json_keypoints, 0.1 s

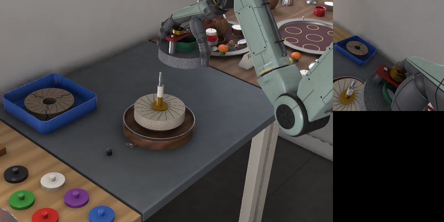R 164 -552 209, 8 -1 -100, 32 -95 3, 115, tips 19 -17 145, 28 133 145, 6 133 146, -16 129 145. Base. Camera 871 519 854, -44 -71 -55, -86 50 4
{"arm": {"points": [154.4, -551.0, 328.3, 142.6, -487.9, 206.5, 186.3, -615.7, 211.1], "thumb": [19.4, -17.3, 144.8], "index": [28.3, 133.1, 144.6], "middle": [5.7, 133.4, 146.3], "ring": [-16.0, 129.2, 144.7]}, "base": [0.0, 0.0, 0.000]}

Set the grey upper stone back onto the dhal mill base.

{"arm": {"points": [201.3, -535.2, 342.9, 189.3, -472.1, 221.1, 233.5, -599.8, 225.6], "thumb": [13.4, 12.7, 147.8], "index": [26.4, 96.2, 151.6], "middle": [6.1, 112.9, 148.3], "ring": [-15.0, 117.7, 147.5]}, "base": [0.1, 0.0, 0.000]}
